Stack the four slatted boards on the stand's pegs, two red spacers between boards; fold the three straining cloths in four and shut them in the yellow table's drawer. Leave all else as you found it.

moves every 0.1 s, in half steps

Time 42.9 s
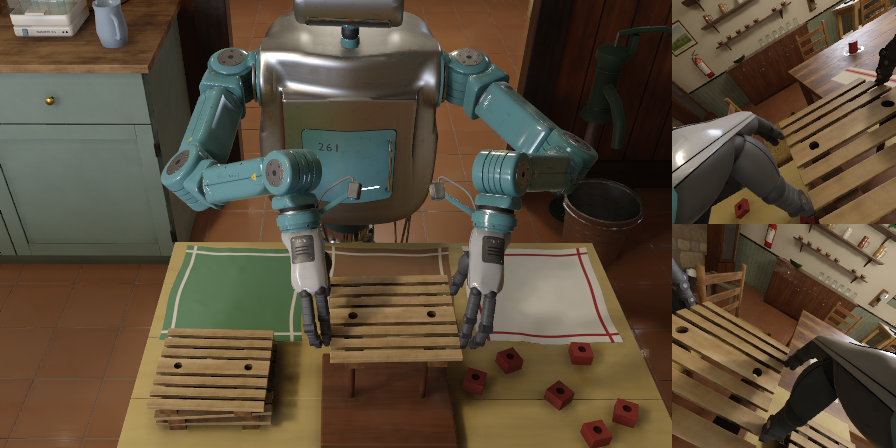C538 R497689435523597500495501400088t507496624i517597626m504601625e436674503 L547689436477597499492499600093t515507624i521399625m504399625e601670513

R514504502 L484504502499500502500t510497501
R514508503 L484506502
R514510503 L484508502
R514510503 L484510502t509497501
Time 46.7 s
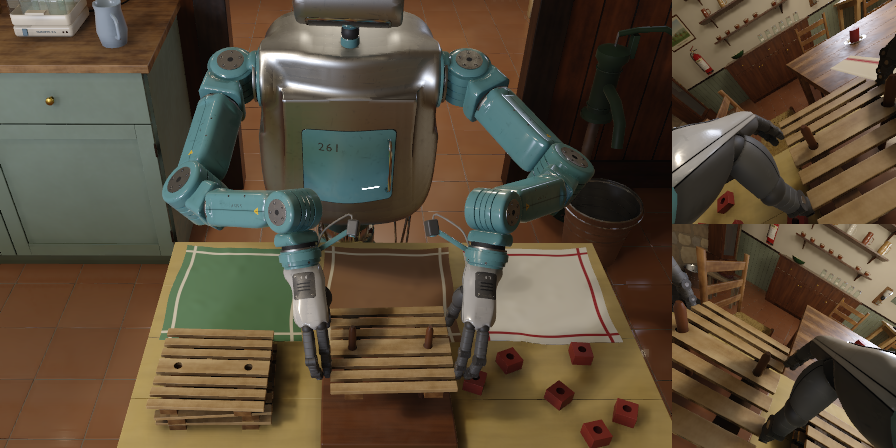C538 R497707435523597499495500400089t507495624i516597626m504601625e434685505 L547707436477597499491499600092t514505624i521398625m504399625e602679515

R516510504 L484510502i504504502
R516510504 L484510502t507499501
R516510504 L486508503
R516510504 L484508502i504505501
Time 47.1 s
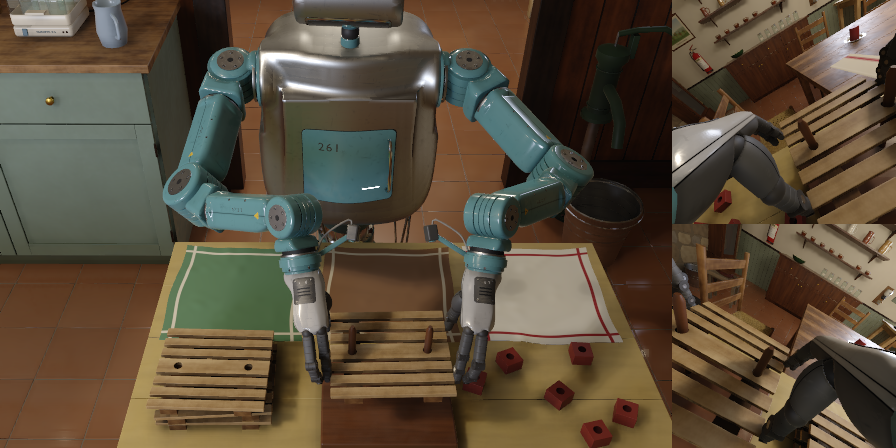C538 R497710435523597499495500400089t507495624i517597626m504601625e434686506 L547710436477597499491499600092t513506624i521398625m504399625e602681516

R514510503 L484510502
R514510503 L484510502
R515510506 L484510502
R515508506 L484510502
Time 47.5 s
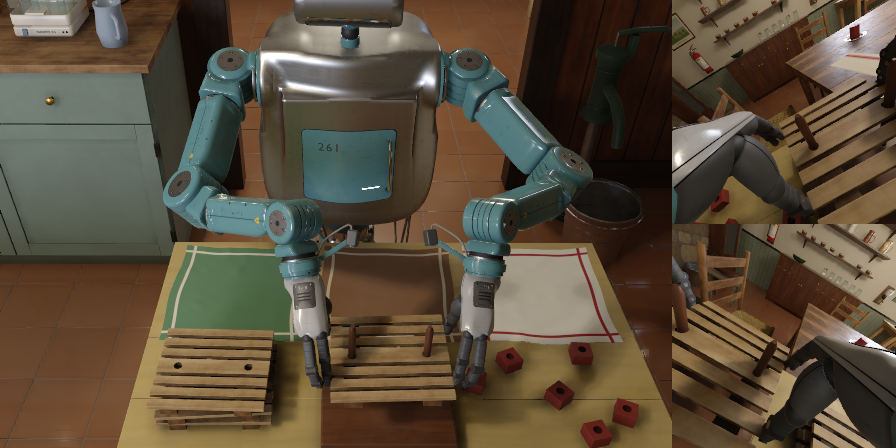C538 R497712435523597499495500400089t508495624i517597626m504601625e434688506 L547712436477597499491499600092t513506624i521399625m504399625e602682516

R516508504 L486510503
R516510504 L484510502
R516510504 L484510502
R514510503 L483510504
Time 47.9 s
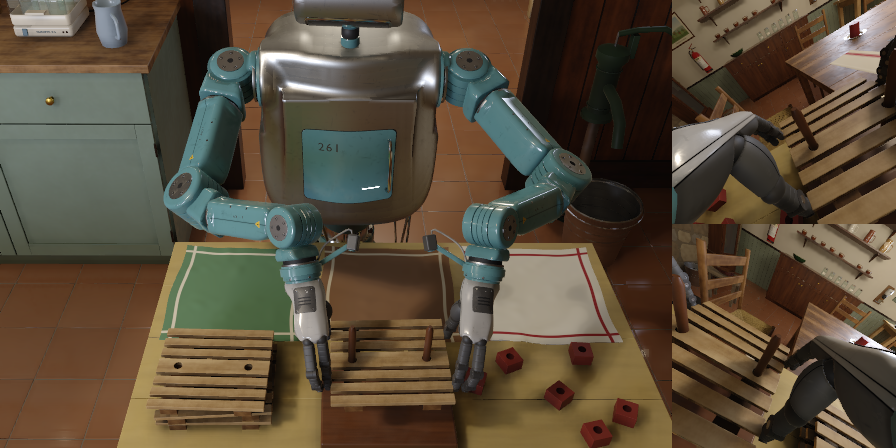C538 R497715435523597499495500400089t507495624i516597626m504601625e434689507 L547715436477597499491499600092t513506624i521399625m504399625e602683516

R516510504 L483508504
R516510504 L484510502
R516508504 L484510502i505504502
R516508504 L484510502
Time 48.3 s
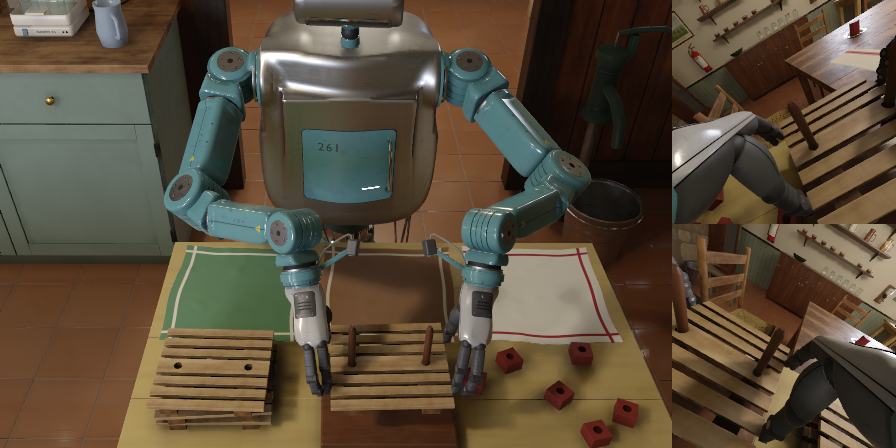C538 R497717435523597499495500400089t507495624i516597626m504601625e434690507 L547717436477597499491499600092t513506624i521398625m504399625e602684517

R516510504 L484510502
R516510504 L483510504
R516510504 L483510504
R516510504 L483510504
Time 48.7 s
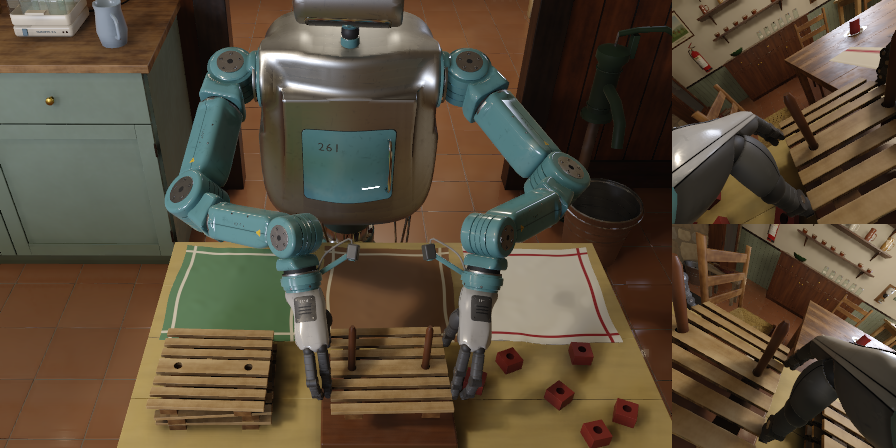C538 R497720435523597499495500400089t507495624i516597626m504601625e434691508 L547719436477597498491499600092t513506624i521399626m504399625e602686517

R516510504 L482510501
R516510504 L482510501
R516510504 L483510504i505504501
R516508504 L483510504i505504500
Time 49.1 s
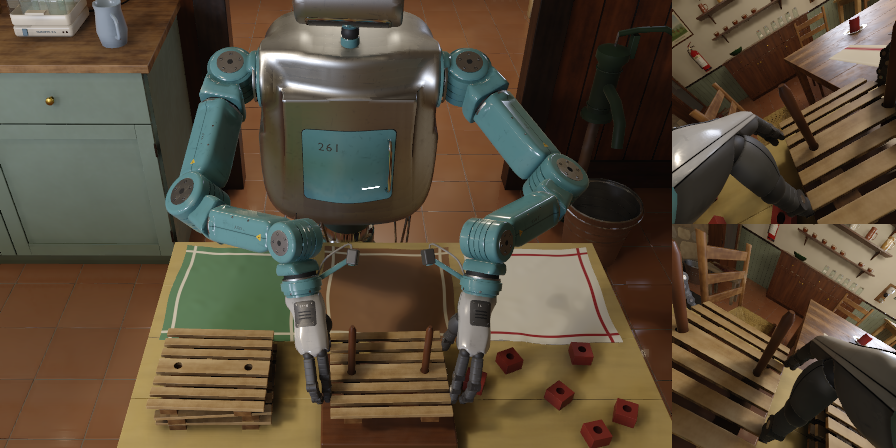C538 R497722435523597499495500400089t507495624i516597626m504601625e434693508 L547722436477597499491499600092t513506624i521399626m504399625e602687518

R516508504 L484510502i505504500
R516510504 L481510503i505502500
R516510504 L483510504i505500499
R516510504 L483510504i505499499
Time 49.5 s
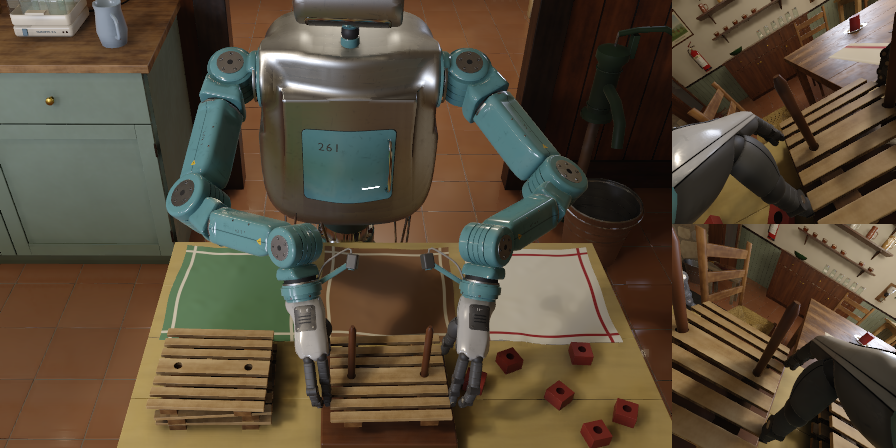C538 R497724435523597499495500400089t507495624i516597626m504601625e434694509 L547724436477597498491500600091t513506624i521401626m504399625e602688518

R516510504 L483512504i505498498
R516510504 L483512504i505496497
R516508504 L484510502
R517508505 L482508501
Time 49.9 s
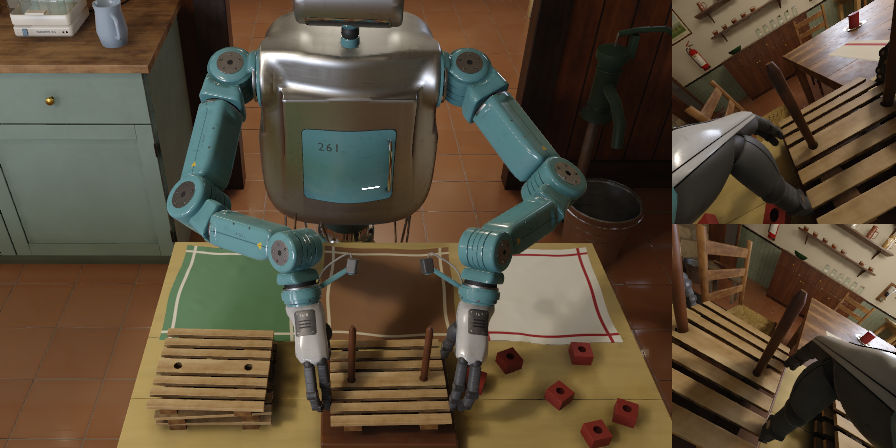C538 R497727435523597499495500400089t507495624i516597626m504601625e434695509 L547727436477597499491499600092t513505624i521398624m504399625e601689518

R516510504 L482508501i505499500
R516510504 L484508502i505500501
R517510505 L484508502
R517510505 L485510500i505501501
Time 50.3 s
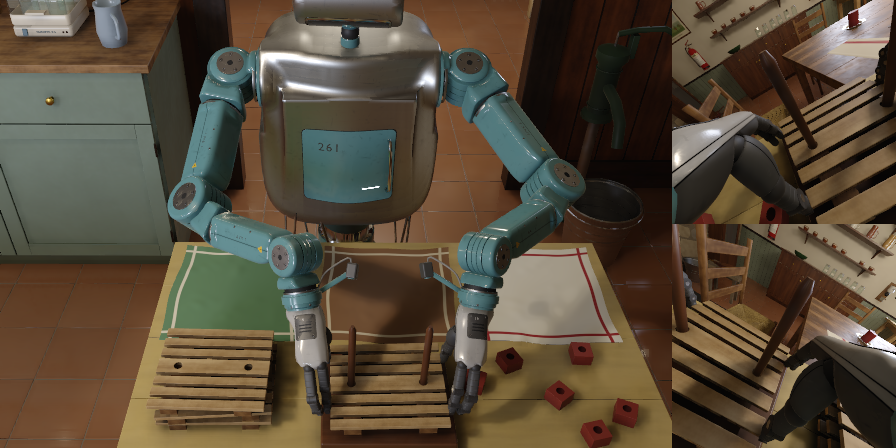C538 R497730435523597499495500400089t508495624i516597626m504601625e434696510 L547729436477597499491499600091t513504624i521397624m504399625e601690519

R516508504 L482510501i505502501
R516508504 L482508501i505502501
R516508504 L482508501i505502502
R516508504 L482508501
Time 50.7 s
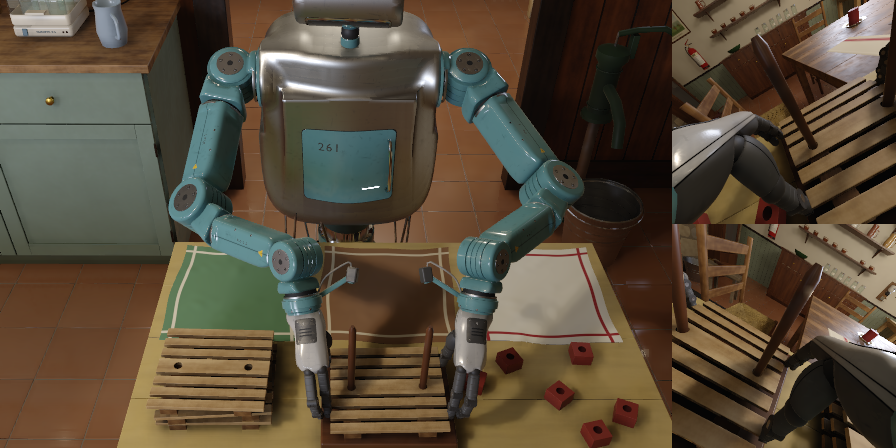C538 R497732435523597499495500400089t508495624i516597626m504601625e434697510 L547732436477597499491499600091t513504624i521397624m504399625e601691519

R517508505 L482508501i505503501
R517508505 L482506501i505503501
R516508504 L482504501
R500500500500500500500 L500500500500500500500i505503501
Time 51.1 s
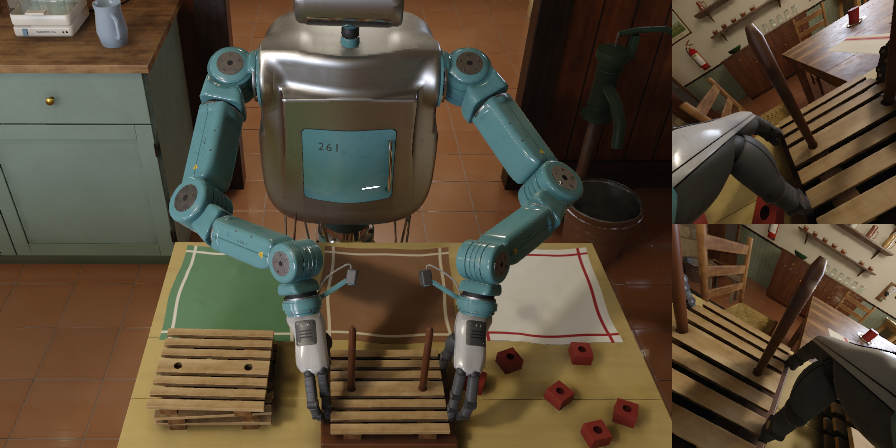C538 R497733435523597498495500400089t508495624i516597626m504601625e435698511 L547733436477597498491500600091t513504624i521397625m504399625e601692519

hold
Lt507499500i503503501
hold
Lt505499500i501503501
Li500503500
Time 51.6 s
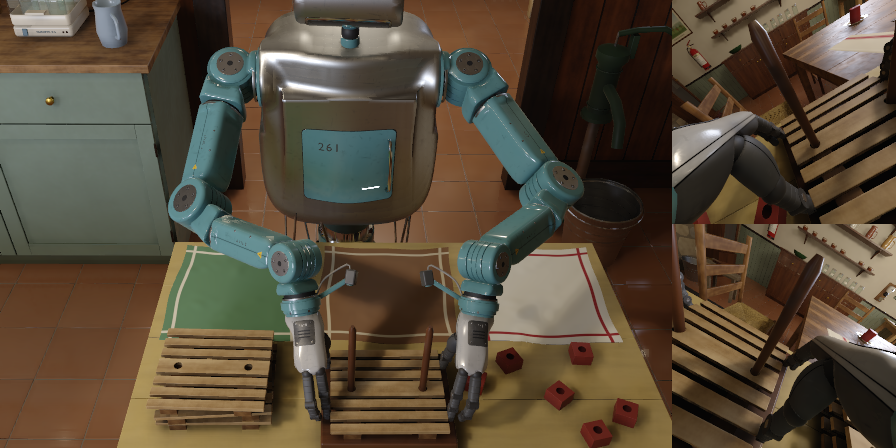C538 R496733434523597498495499400089t510494624i519597627m504601625e434697511 L548733436478597498490500600091t516505624i524399626m504399625e601692520

R504500502 L496498500
R499498502 L500496500i499502500
R493490501 L506490500t504499501i499501500
R484482502 L511484500501504503500t501498502i498503500m500503500
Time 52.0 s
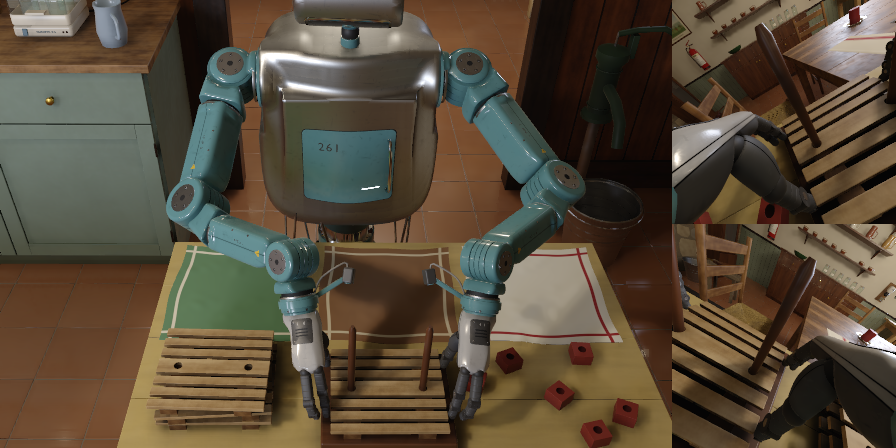C538 R495732435523597498495500400090t513494624i520597627m504601625e433697511 L549733436477597498491500600089t518504624i523401626m504399625e602692520

R473466502t502499500 L514476502500508506500t498495501i498502500m500501500
R469456502t501498500m500501500 L516470502499512508500t497489501i498504501m500503500
R464454503 L516472504500516511500t498480500i499509502m500505501
R459458505 L515476506500516511500t499503498i500503499m500505500
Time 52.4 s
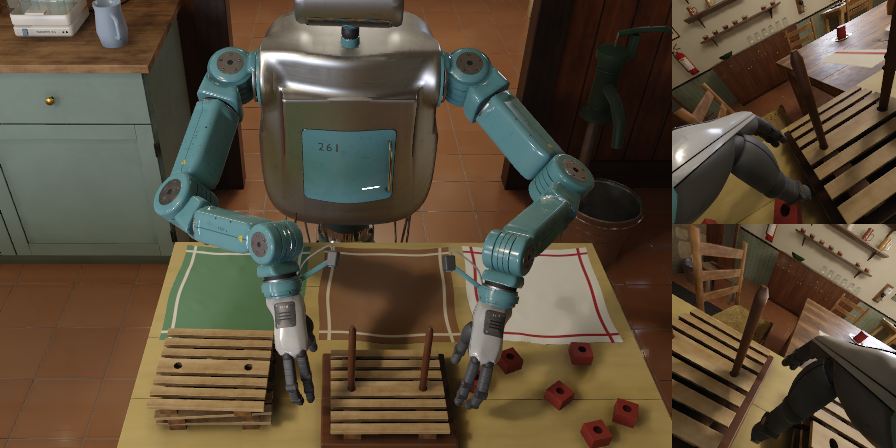C538 R488722435523597498495499400092t515492624i520597627m504601625e428695511 L552726437470596501501500600069t516490626i521409627m504404626e606689522

R452472506 L517488507500516511500t499505499i500499499m500505500
R446484506 L516498509502518512500t499504499i500499499m500504500
R437492506 L519504512503520514500i500502500m500505500
R428492507 L519506517503520514500t500498500i500506500m500505500
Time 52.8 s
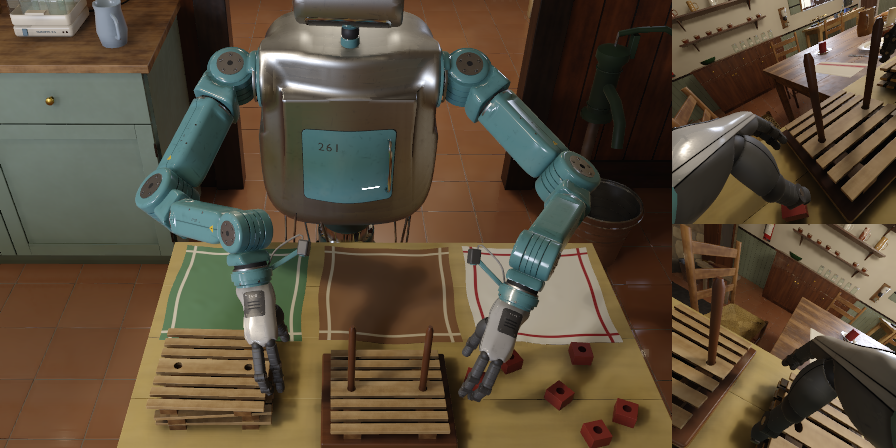C538 R475719437523597498495499400092t515492624i520597627m504601625e419694513 L556726439462592506515499599071t515495625i521409626m504409626e609689524

R421492508503500499500e441492523 L518506518503522514500t500498500i500508500m500505500
R414494508e439490527 L517506518504522512500t500498500i500504500m500505500
R413496507501500498500e442492530 L515506515504518512500i500503500m500505500
R413498507 L514506514502516512500t500498500i500503500m500505500
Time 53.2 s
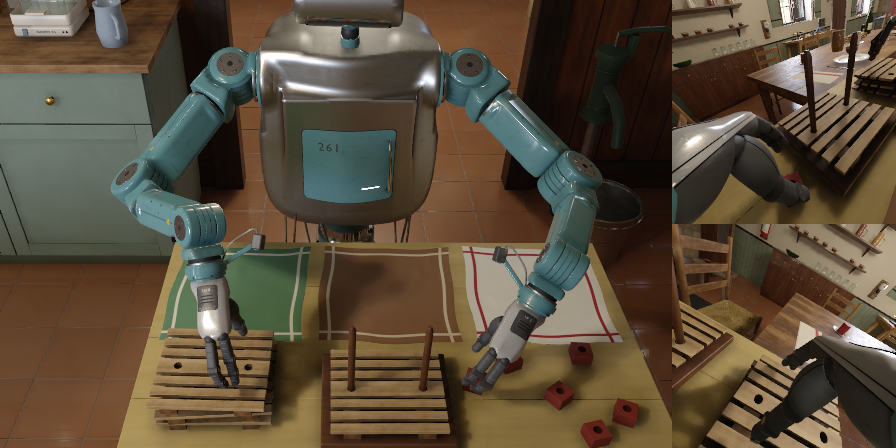C538 R457717438524597499495500400092t515492624i520597627m504601625e406693519 L559727443455588514530500595063t515493625i521415626m504416626e611691527

R414496508 L510510513501514509500t500497500m500505500
R417498507 L508510508502510505500i500503500
R422500505 L505512504t500497500i500503500
R427504504503502499500 L501516503t500497500
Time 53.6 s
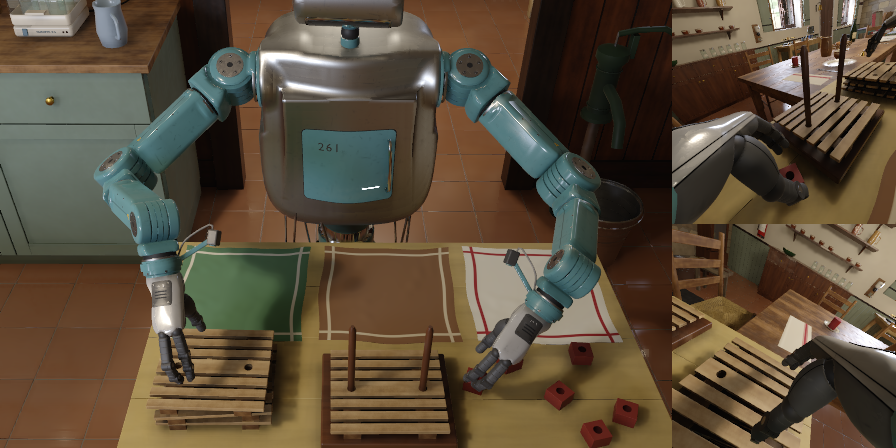C538 R439717440525597499495500400092t515492624i520597627m504601625e396691526 L560729445453586518536500593056t515490625i521419626m504420626e611692527

R429508503 L500522500500500500500t500497500
R432512502500500500500 L500528500i500502499m500501499
R434516503 L500532500t501492499i500506499m500503499
R438516503 L500532500t500499500i500501500m500501500
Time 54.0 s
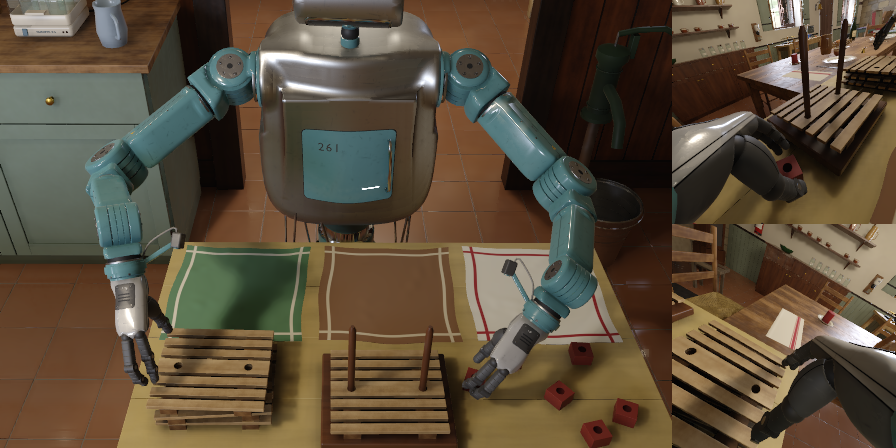C538 R424720441525597499495501400092t515492624i520597627m504601625e390690532 L560735445453586518536500593047t515485624i521423625m504421625e610695528

R454514502 L500526500i500498500m500499500
R471510501 L500516500
R487504501 L500508500
R496502500
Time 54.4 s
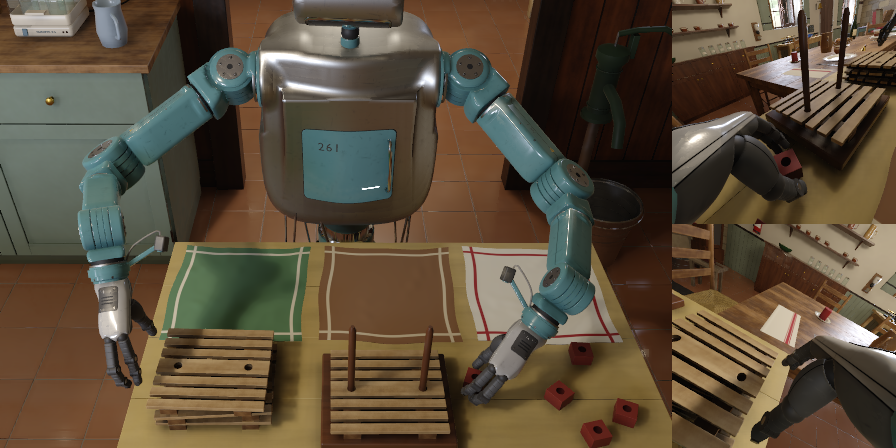C538 R419722441525597499495501400092t515492624i520597627m504601625e388690534 L560738445453586518536500593052t515487625i521420625m504420625e609696528

hold
hold
L503500499t500496499i500503500m500503500
L505500498t500491499i500509500m500509500
Lt500488500i500512500m500511500
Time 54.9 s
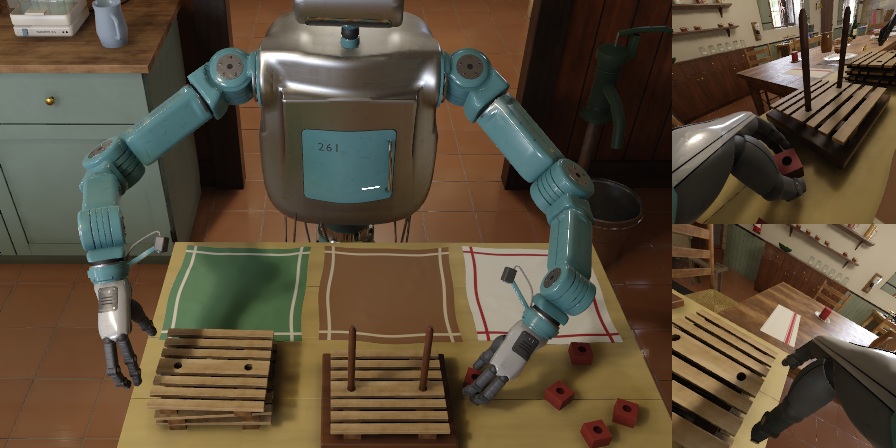C538 R419722441525597500495501400092t515492624i520597627m504601625e388690534 L561738445453586518536500593045t515483624i521423625m504423625e609696528

Lt500489500i500512500m500511500
Lt501500500i500501500m499500500
Lt500496499i500502499m500500499
Lt501491497i500504498m500501499
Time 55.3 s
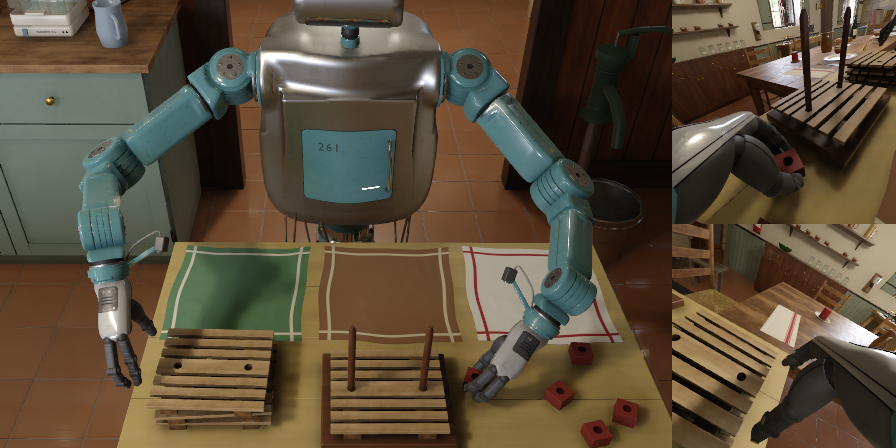C538 R419722441525597500495501400092t515492624i520597627m504601625e388690534 L561738445453586518536500593033t515477624i521430625m504429625e609696528

Lt501488497i500507498m500503499
Lt501490498
Lt500490498i500508498m500505499
hold
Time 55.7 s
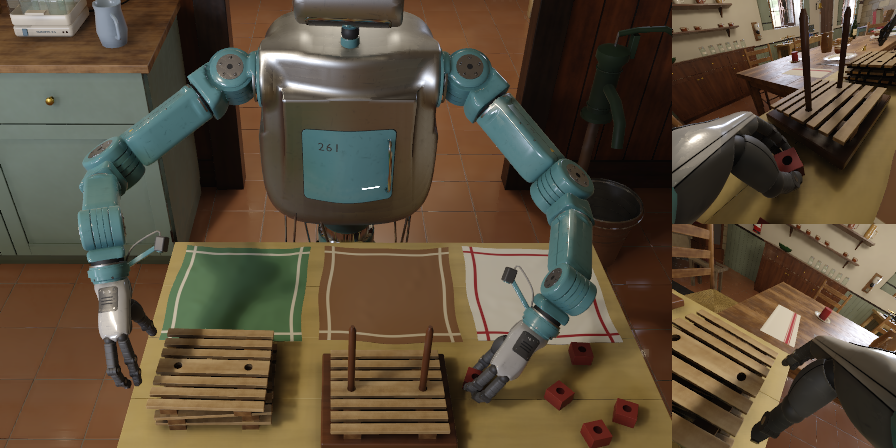C538 R419722441525597500495501400092t515492624i520597627m504601625e388690534 L561738445453586518536500593030t515475624i521431625m504430625e609696528

hold
L501482503t501489498
L500460504
L499436502e518470499
